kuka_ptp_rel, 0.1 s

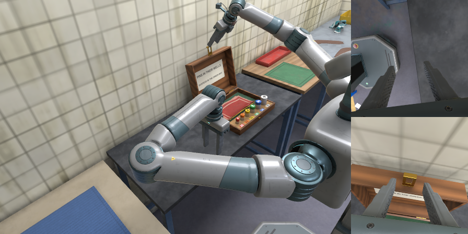R joints 105 32 -74 64 74 -87 29, 851 -295 393, 56 1 -83, 3 -100 1, 56. L joints 97 46 -79 134 104 -98 -1, 428 194 187, 0 0 -100, 100 0 0, 60. Torso joints 673. Base. Camera -59 763 933, 62 -49 -61, -67 -74 -8

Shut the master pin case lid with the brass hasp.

R: PTP_REL {A1 -0.02, A2 -0.05, A3 0.05, A4 -0.03, A5 -0.05, A6 -0.03, A7 0.23}
